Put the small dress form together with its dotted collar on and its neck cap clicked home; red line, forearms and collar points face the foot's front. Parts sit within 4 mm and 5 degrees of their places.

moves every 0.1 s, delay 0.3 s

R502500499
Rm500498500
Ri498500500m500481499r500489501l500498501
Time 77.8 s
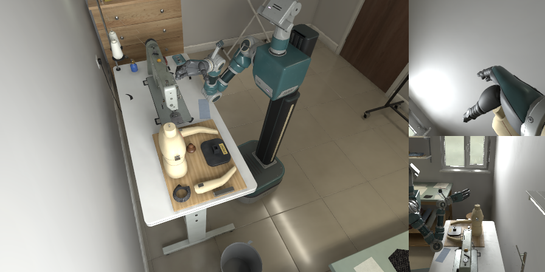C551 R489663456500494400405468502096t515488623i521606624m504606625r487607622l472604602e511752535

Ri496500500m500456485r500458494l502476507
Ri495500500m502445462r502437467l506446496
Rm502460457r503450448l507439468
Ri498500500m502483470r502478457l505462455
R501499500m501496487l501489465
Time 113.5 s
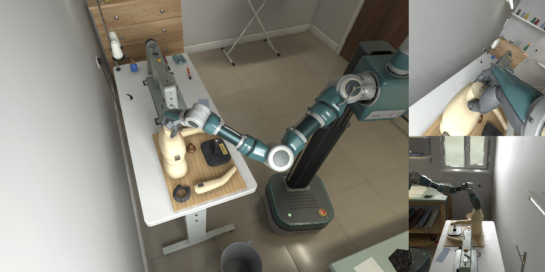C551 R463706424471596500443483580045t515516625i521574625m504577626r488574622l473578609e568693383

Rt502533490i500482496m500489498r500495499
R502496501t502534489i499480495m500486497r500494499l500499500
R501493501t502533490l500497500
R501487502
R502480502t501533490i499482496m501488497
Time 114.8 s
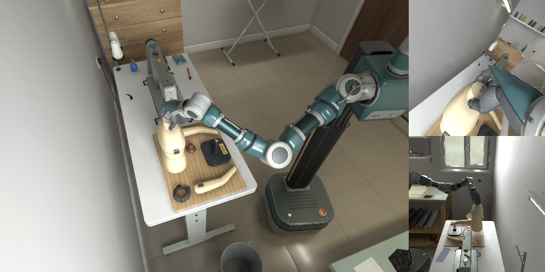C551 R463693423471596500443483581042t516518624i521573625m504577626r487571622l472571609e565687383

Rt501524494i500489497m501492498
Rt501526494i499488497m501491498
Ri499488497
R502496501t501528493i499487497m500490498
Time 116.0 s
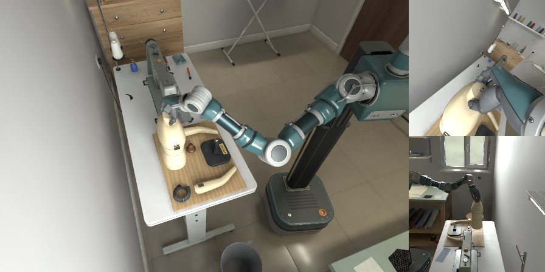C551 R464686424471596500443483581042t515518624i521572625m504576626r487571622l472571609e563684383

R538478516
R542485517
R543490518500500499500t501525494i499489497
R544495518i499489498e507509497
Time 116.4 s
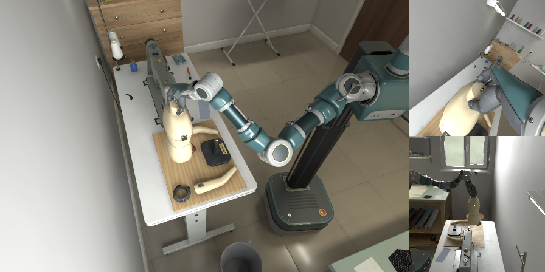C551 R474674428471596499444483581042t515518624i521572625m504577626r487571622l472571609e564682382

R543498518
R541501517
R538503516
R532505513t501524494
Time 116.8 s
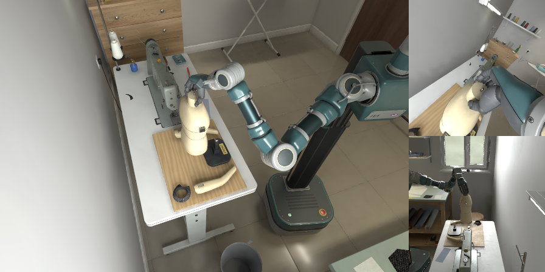C551 R491670434471596499443484581042t515518624i521572625m504577626r487571622l472571609e567685379

R526505511
R520505508t501523495i499490498
R515503507
R510501504
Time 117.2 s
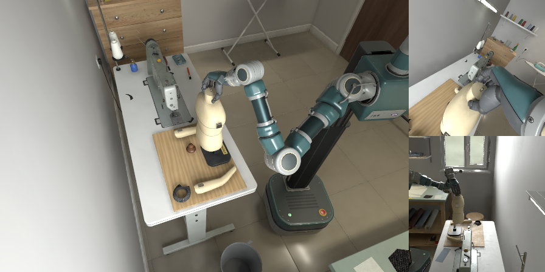C551 R506672441471596499443484581042t515518624i521572625m504577626r487571622l472571609e571688377

R506500503499500500500
hold
hold
hold
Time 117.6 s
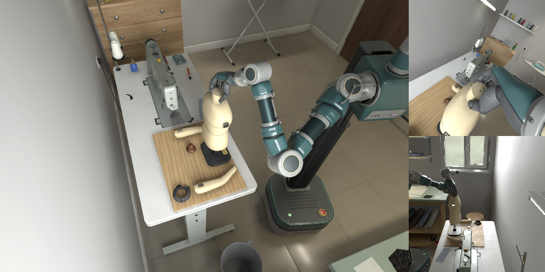C551 R513674443471596499443484581042t515517624i521572625m504577626r487571622l472571609e573689376

R502498501
R503499502
R503501503
R503503503
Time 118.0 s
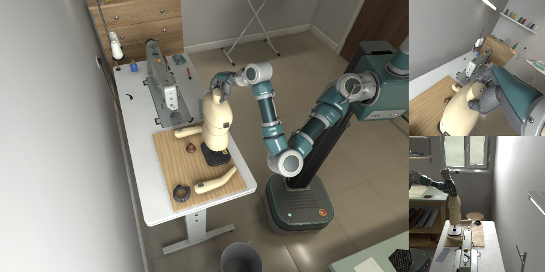C551 R513675443471596498443485581042t515517624i521572625m504577626r487571622l472571609e572689376

R503502503
R503501502e500504503
R502500502
R502501502
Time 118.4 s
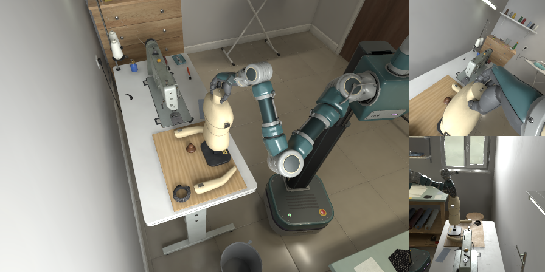C551 R513676444471596498443485581042t515517624i521572625m504577626r487571622l472571609e573689375

R501502501
R501502501
R501503501
R501502501
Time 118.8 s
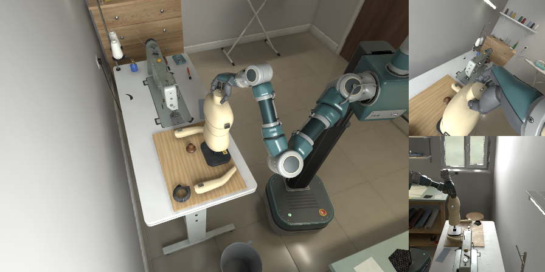C551 R514677444471596498443485581042t515517624i521572625m504577626r487571622l472571609e573691376

hold
R502499501
hold
hold
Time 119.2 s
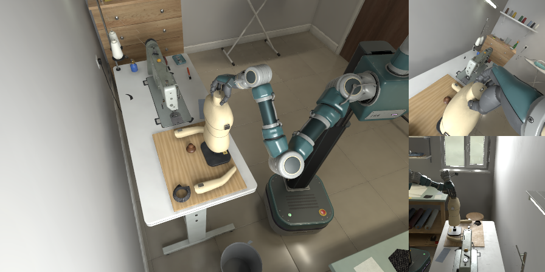C551 R514679444471596498443485581042t515517624i521572625m504577626r487571622l472571609e574691375

R501500501
R501503501501501500500
R501506500
R501508500
R501509500500500499500
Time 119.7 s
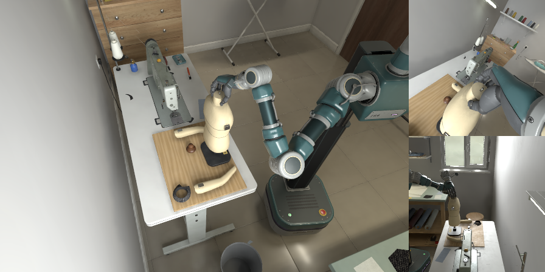C551 R514679444471596498443485581042t515517624i521572625m504577626r487571622l472571609e575692375

R501509501501501499500
R500509501
R501508500
R501505500
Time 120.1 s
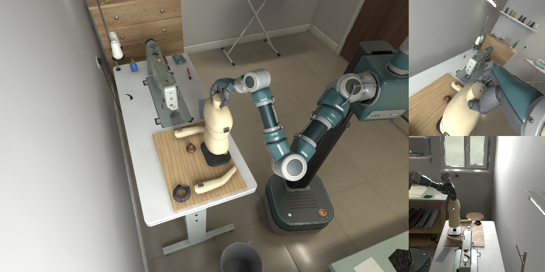C551 R513683444472596499444485581042t515517624i521572625m504577626r487571622l472571609e577694374

R501502501
R501500501
R501500501
Rt502523495i499489497m500491497r501497500
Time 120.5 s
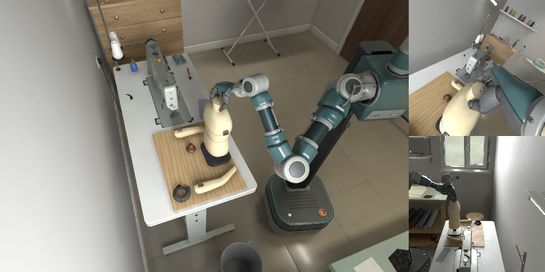C551 R513687444473596500444484582042t515517624i521572625m504577626r487571622l472571609e580696374

hold
R501501501t501518496i499491498m500493498r501498500
Rt500506499i500497500m500498500r500500499
Rt499500500i500501500m500501500r500501500l500501500
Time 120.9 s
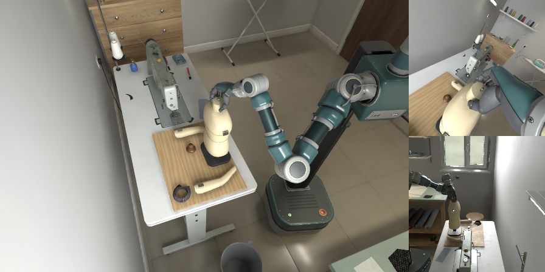C551 R513687444472596500444484582042t515518624i521572625m504576626r487571622l472571609e580696374

Rt499499500i500501500m500502500r500502500l500502500
Rt499499500i500502500m501502500r500502500l500503500
Rt499498500i500502500m501502500r500503500l500503500
Rt499495500i500507500m500505500r500507500l500507500
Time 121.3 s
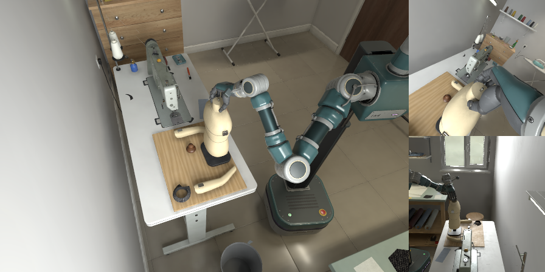C551 R513687444472596500444484582044t516516624i521573625m504577626r488572621l472571609e580696374

Rt499491500i500512500m500510500r500513500l500515500
Rt500489500i500513500m500512500r500515500l501514500
Ri500509500m500507500
Rt500496500
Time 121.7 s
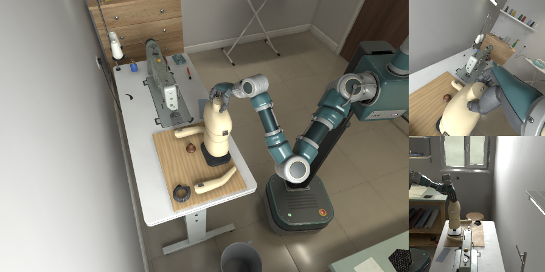C551 R513688444473596500444484582050t515513624i521577625m505580625r488576622l472575609e580696373

Rt500499500l500503499
hold
hold
hold
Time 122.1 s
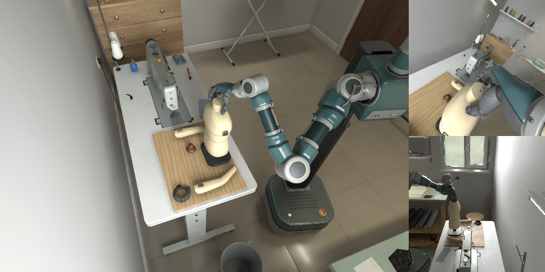C551 R513688444472596500444484582073t515503625i521590626m504591626r488590622l473591609e580696373

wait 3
R501498501
R502494501
R503488502
R505480502
R504474501500499499500
R498470499500495498500e479484509
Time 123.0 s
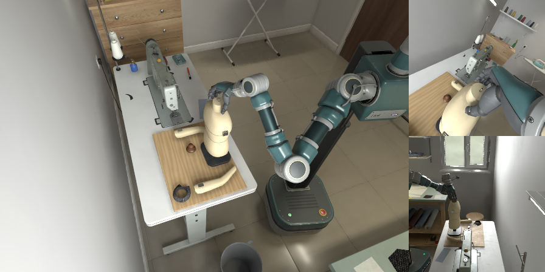C551 R513686443472596500444484581073t515503625i521590626m504591626r488590622l472592608e580696374

R491470498500491497500e475481512
R482478497501486496500e477481512
R476487496501483495500
R474492496501481494500
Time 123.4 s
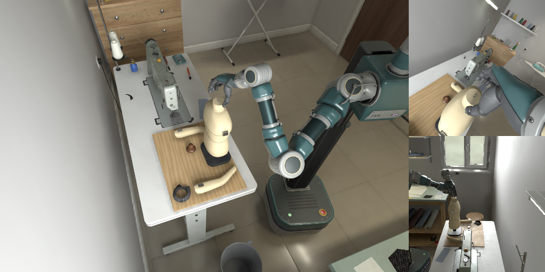C551 R513675443474597499441485579073t515503625i521590626m504591626r488590622l472592608e574690375

R475494498501481494500
R475495501502482495500
R476497503502482495500
R476499506501482495500
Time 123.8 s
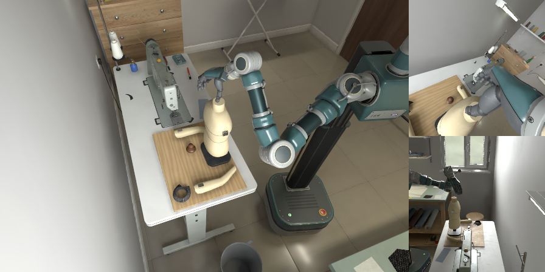C551 R503670441484599496422490561073t515503625i521590626m504591626r488590622l472592608e565682380

R477501508501481495500
R477503510501481496500
R477506510500481496500
R477511510500481497500
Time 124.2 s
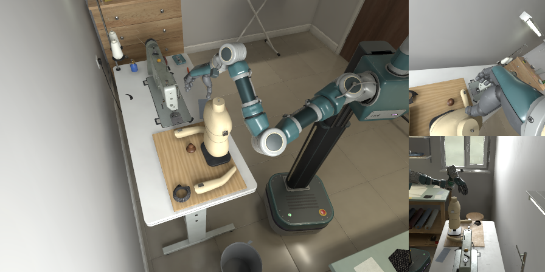C551 R493669442493600495408496538073t515503625i521590626m504591626r488590622l472592608e557675387

R478515510500481497500
R479519508500481498500
R480523505500481499500
R481527499500481500500
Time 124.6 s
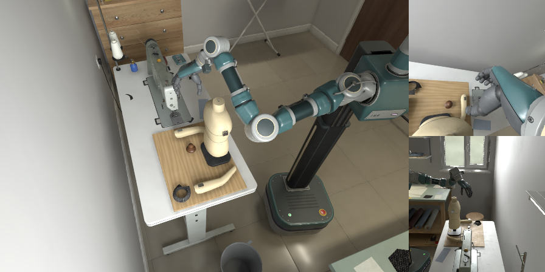C551 R483673446501600495401502511073t515503625i521590626m504591626r488590622l472592608e551668396

R483529494500481500500
R486530489500481500500
R488531485501481501500
R491531480502481501500
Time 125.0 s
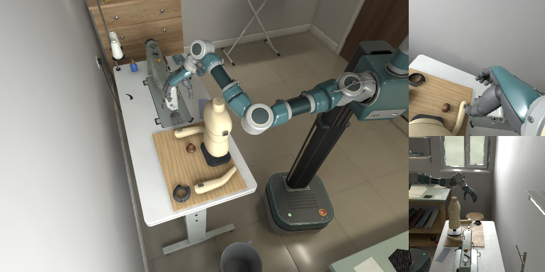C551 R474684447505600496402504482073t515503625i521590626m504591626r488590622l472592608e548665403

R493531476502481501500
R496529473503481501500
R498528472503481501500
R501527471503481501500
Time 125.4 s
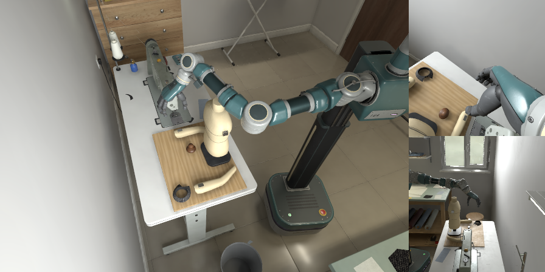C551 R469697441506600499410504456073t515503625i521590626m504591626r488590622l472592608e547664404

R503527471502481501500
R506526470503481501500
R507525470503481501500
R510525470503481501500
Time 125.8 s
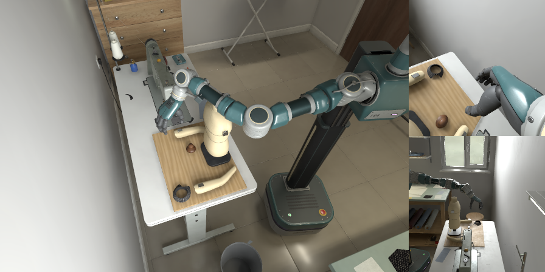C551 R467709429504600504426506433073t515503625i521590626m504591626r488590622l472592608e548666402

R511525472502481501500
R513525472502481501500
R515525473502481500500
R517525474503481500500
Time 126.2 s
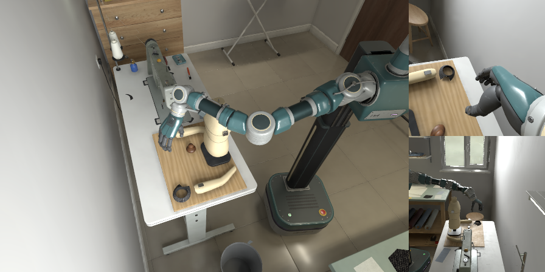C551 R470720416501600509448508415073t515503625i521590626m504591626r488590622l472592608e551670397

R518524476502481500500
R520525477502481499500
R522525479502481499500
R524525481501481499500
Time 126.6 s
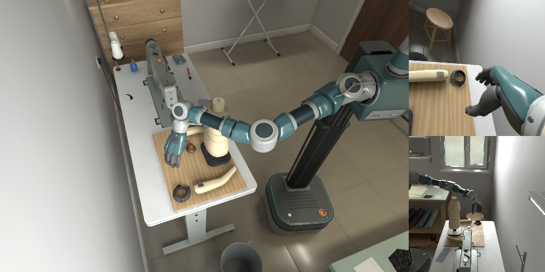C551 R476731405498599512474511404073t515503625i521590626m504591626r488590622l472592608e554675393

R525525482501481498500
R526525484501481498500
R526525486500481498500
R524522489500483498500
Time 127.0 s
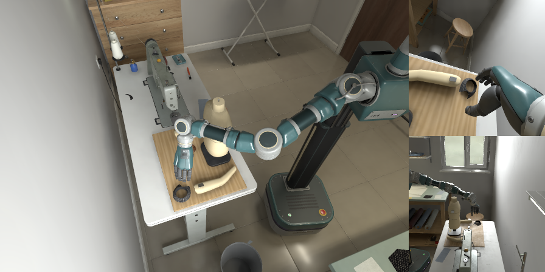C551 R485742396496599513501513401073t515503625i521590626m504591626r488590622l472592608e558681389

R521519491500486498500
R515513494500491498500
R509506497500495499500
hold
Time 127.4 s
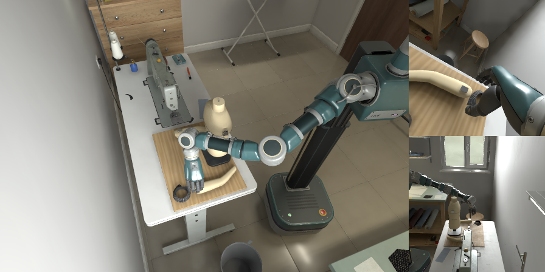C551 R495753390495599513527514405073t515503625i521590626m504591626r488590622l472592608e563688386

R502500501500499500500
hold
R501499501
hold
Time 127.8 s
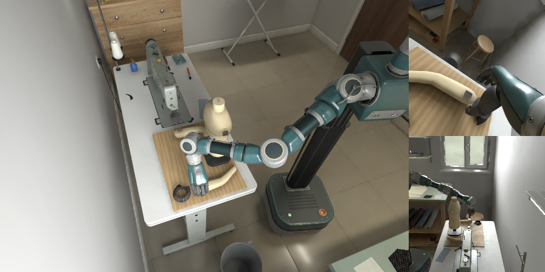C551 R498756388495599513534514407073t515503625i521590626m504591626r488590622l472592608e565690385

hold
hold
R501498501
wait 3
R502508503
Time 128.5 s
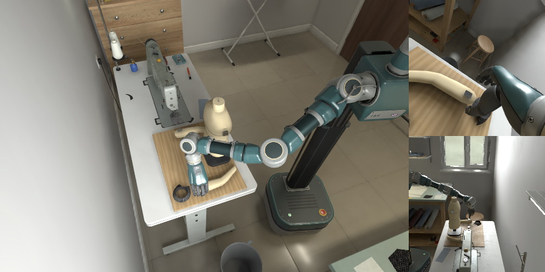C551 R497755388495599513534514407073t515503625i521590626m504591626r488590622l472592608e565690385

R502518505
R501524505
R500524504
R501520503
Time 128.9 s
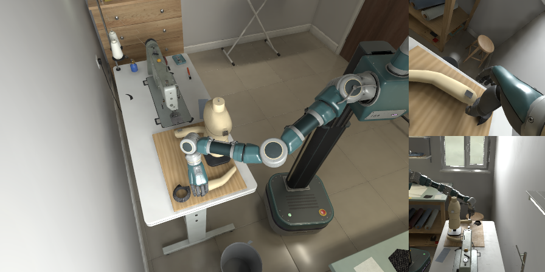C551 R498758389495599513534514407073t515503625i521590626m504591626r488590622l472592608e565691386

R502516502
R502508502
R501502501
R501499501
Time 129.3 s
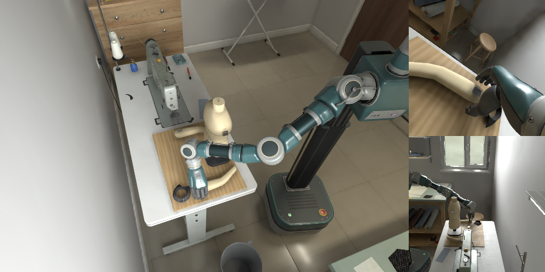C551 R497767390496599513534514407073t515503625i521590626m504591626r488590622l472592608e564694391

hold
Rt505506500i500495500
Rt503509501i501495500
Rt500509501i502498501
Rt498509501i502498501
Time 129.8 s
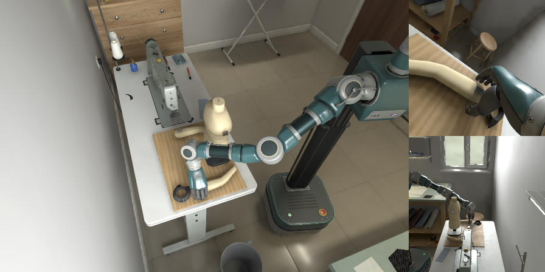C551 R497769390495599513534514407073t515503625i521590626m504591626r488590622l472592608e564695392

Rt499509500i502498501
Rt500509500i501497501
Rt501509500i500496501
Rt501509500i500496500
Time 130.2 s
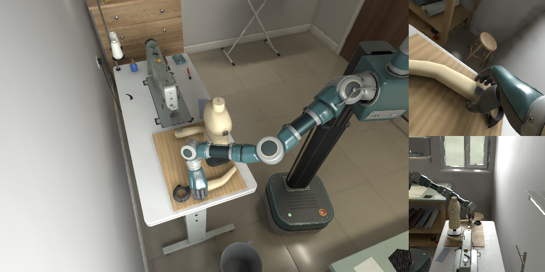C551 R497769390495599513534514407061t517513626i523586626m504591626r488590622l472592608e564695392

Rt501509499i500495500
Rt501509499i500495500
Rt501509499
Rt502508499
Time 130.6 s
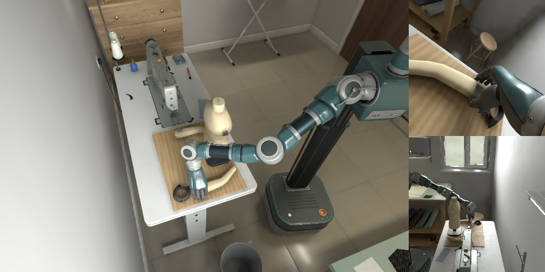C551 R497769390495599513534514407049t517523626i523583627m504591626r488590622l472592608e564695392

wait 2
R502498501
R502495501500500499500
R502490501
R502485502499501498500
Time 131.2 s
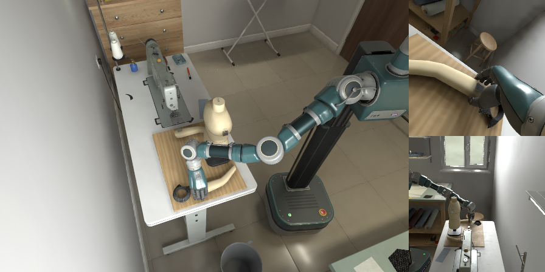C551 R497769390495599513534514407046t517526626i524584627m504591626r488590622l472592608e564695392

R504479502499501497500
R504473502499500497500e495488496
R506467502500500496500e495485494
R507462503499501495500e495485494
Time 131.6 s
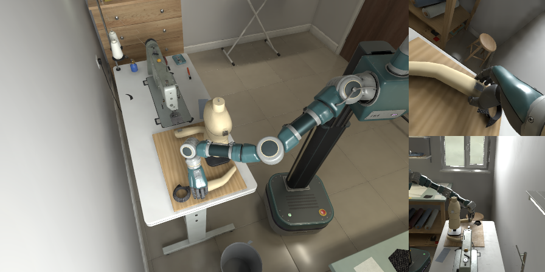C551 R498766390497599512534513407046t518526626i524584627m504591626r488590622l472592608e564694391

R510459504499501494500e496486494
R513458506499500494500e496482492
R516459507499500494500e495475490
R519460508499500493500e494465488
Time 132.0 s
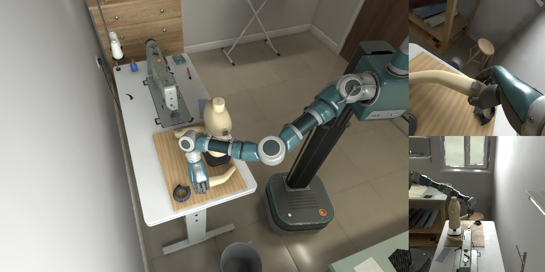C551 R500753391503599511534510407046t518526626i524584627m504591626r488590622l472592608e563689387

R522463509499500492500e495456487
R525467510499500492500e495452489
R524470510499500493500e496454493
R521471508499500494500e496460497
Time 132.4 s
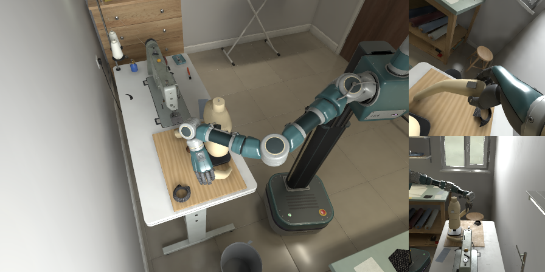C551 R506735393511599510535506406046t518526626i524584627m504591626r488590622l472592608e563679381

R514473506e498467499
R508476504500500498500e497475501
R504482502
R502488501500500499500e497489504
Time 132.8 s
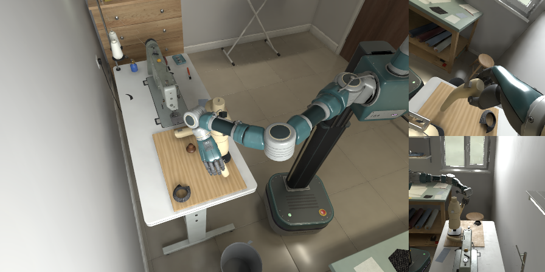C551 R515722397520598508534500406046t518526626i524584627m504591626r488590622l472592608e562660376

R502492500e497488504
R502495501e496490505
hold
hold
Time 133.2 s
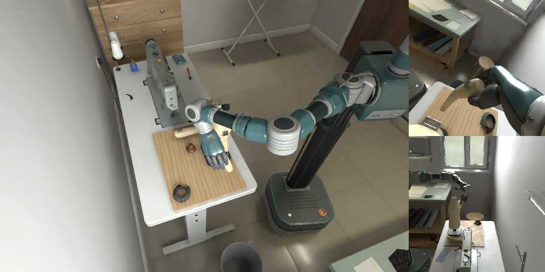C551 R517715397522597508534500406046t518526626i524584627m504591626r488590622l472592608e562652376

hold
hold
R499499501
R497498501500501500500e495495507
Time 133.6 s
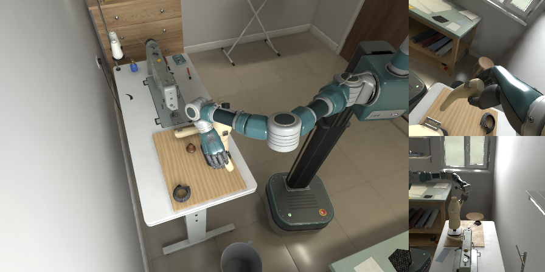C551 R517713397522597508534500406046t518526626i524584627m504591626r488590622l472592608e562649376

R492496502500503501500e492486512
R486494503499504502500e489484517
R479492504499506502500e486483523
R472491506499508503500e483483529
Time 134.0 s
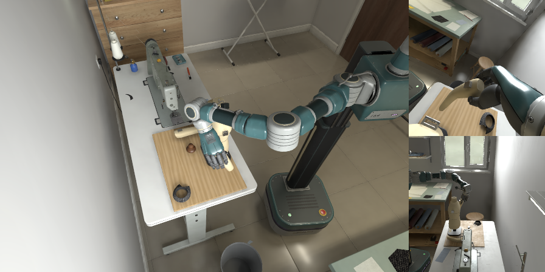C551 R516713397522597508534500406046t518526626i524584627m504591626r488590622l472592608e561648377

R465490510499511504500e481485535
R460489516499513505500e481494537
R457488524499516506500
R457488530499518507500
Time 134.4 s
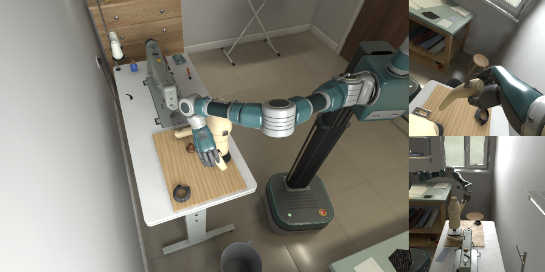C551 R507711398520598505526500403046t518526626i524584627m504591626r488590622l472592608e557640385

R462488536500519507500
R467489539500519507500
R473491542501519507500
R479492544501519508500
